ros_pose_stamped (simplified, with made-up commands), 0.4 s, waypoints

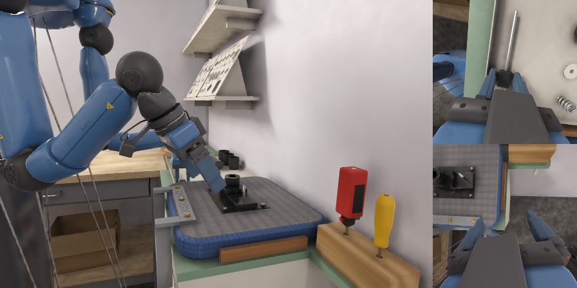R 482 -265 219, 47 23 -85, 44 -90 0, 94. L 371 321 22, -8 30 -95, 97 24 0, 39. Base. Camera 491 -733 368, 3 98 -17, 100 -3 1
right_pose: {position: {x: 0.4825, y: -0.2651, z: 0.2195}, orientation: {x: -0.937, y: -0.217, z: -0.267, w: 0.060}}
right_gripper: {position: 0.0940}
left_pose: {position: {x: 0.3708, y: 0.3209, z: 0.0222}, orientation: {x: -0.609, y: -0.777, z: -0.096, w: 0.124}}
left_gripper: {position: 0.0391}
base: {forward: 0.0000, left: 0.0000, turn_left: 0.000}

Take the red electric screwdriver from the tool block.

right_pose: {position: {x: 0.5200, y: -0.2618, z: 0.2255}, orientation: {x: -0.940, y: -0.205, z: -0.268, w: 0.056}}
right_gripper: {position: 0.0660}
left_pose: {position: {x: 0.3714, y: 0.3170, z: 0.0544}, orientation: {x: -0.618, y: -0.771, z: -0.097, w: 0.123}}
base: {forward: -0.0002, left: 0.0001, turn_left: 0.000}
